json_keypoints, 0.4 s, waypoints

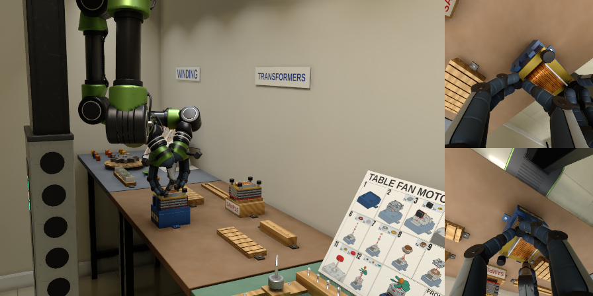R 224 -35 947, 4 4 -100, -57 82 1, 7, tips 0 -14 144, 12 8 146, -12 13 146. L 304 30 948, -2 4 -100, -80 -60 -1, 7, tips 0 14 145, 12 -8 146, -12 -13 147. Base. Camera -216 -1375 1340, 43 88 -17, 90 -44 2
{"right": {"points": [220.0, -39.7, 1066.8, 232.0, -46.0, 946.8, 216.4, -23.5, 947.2], "thumb": [0.0, -13.7, 144.0], "index": [11.5, 8.4, 145.8], "middle": [-11.5, 13.0, 146.3]}, "left": {"points": [305.9, 25.0, 1067.8, 292.9, 21.7, 947.8, 314.5, 38.0, 948.0], "thumb": [0.0, 13.6, 144.9], "index": [11.5, -7.7, 145.9], "middle": [-11.5, -13.2, 147.4]}, "base": [0.0, 0.0, 0.000]}

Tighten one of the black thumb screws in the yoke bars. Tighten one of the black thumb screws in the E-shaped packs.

{"right": {"points": [225.4, -39.1, 1067.6, 240.9, -40.0, 947.6, 212.1, -26.6, 947.9], "thumb": [0.0, -16.3, 144.0], "index": [11.5, 9.9, 145.8], "middle": [-11.5, 14.6, 146.3]}, "left": {"points": [309.9, 26.8, 1067.1, 297.9, 14.5, 947.1, 311.1, 46.5, 947.5], "thumb": [0.0, 17.7, 145.2], "index": [11.5, -12.0, 146.1], "middle": [-11.5, -16.2, 147.7]}, "base": [0.1, 0.1, 0.000]}
